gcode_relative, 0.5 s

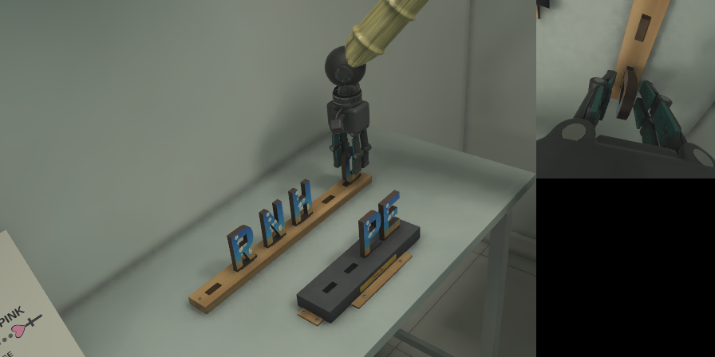R 732 -349 938, 0 0 -100, 87 -49 0, 40. Camera 532 886 1704, 26 -80 -54, -96 -24 -12

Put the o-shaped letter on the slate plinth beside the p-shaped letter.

G91 G1 X0.7 Y0.9 Z-0.2 A0.0 B0.0 C0.0 S1.1
